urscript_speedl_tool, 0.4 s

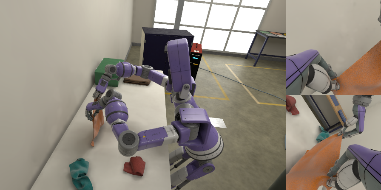R -254 731 1044, -42 91 0, -7 -3 -100, 0, tips 16 38 125, 22 52 126, 2 48 125, -12 46 122. L -244 731 844, -15 99 1, 99 16 -5, 0, tips 17 -41 125, 22 -53 126, 3 -45 125, -13 -47 121. Base. Camera 991, 5 54 84, 100 -9 0

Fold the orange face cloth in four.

speedl(in_tool([0.086, -0.001, -0.017, 0.00, 0.04, 0.01]), a=5) # right
rq_move(255) # right
set_thumb([0.000, 0.000, 0.000]) # right
set_index([0.000, 0.000, 0.000]) # right
set_middle([0.000, 0.000, 0.000]) # right
set_ring([0.000, 0.000, 0.000]) # right
speedl(in_tool([0.000, 0.090, 0.010, 0.03, -0.01, 0.00]), a=5) # left
rq_move(255) # left
set_thumb([0.000, 0.000, 0.000]) # left
set_index([0.000, 0.000, 0.000]) # left
set_middle([0.000, 0.000, 0.000]) # left
set_ring([0.000, 0.000, 0.000]) # left
set_base([0.000, 0.000, 0.000])
